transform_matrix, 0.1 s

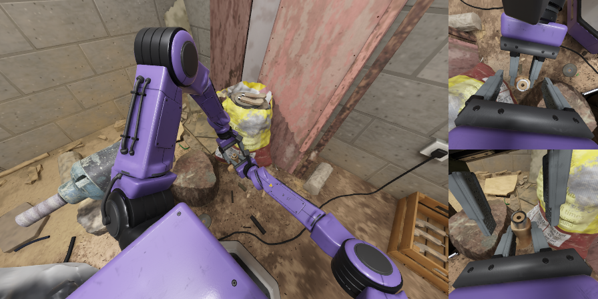R 478 336 374, 28 85 -45, 96 -20 22, 33. L 469 335 417, 13 -37 -92, -95 21 -22, 80. Camera 106 55 981, 47 46 -75, 70 -72 0
right matrix: -0.098 0.956 0.277 0.478 0.491 -0.196 0.849 0.336 0.866 0.219 -0.450 0.374; gripper: 0.033
left matrix: -0.273 -0.953 0.128 0.469 -0.905 0.209 -0.372 0.335 0.328 -0.217 -0.919 0.417; gripper: 0.080

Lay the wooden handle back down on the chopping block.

right matrix: -0.099 0.956 0.277 0.478 0.490 -0.196 0.849 0.336 0.866 0.220 -0.449 0.375; gripper: 0.023
left matrix: -0.267 -0.959 0.101 0.471 -0.885 0.202 -0.420 0.341 0.382 -0.201 -0.902 0.408
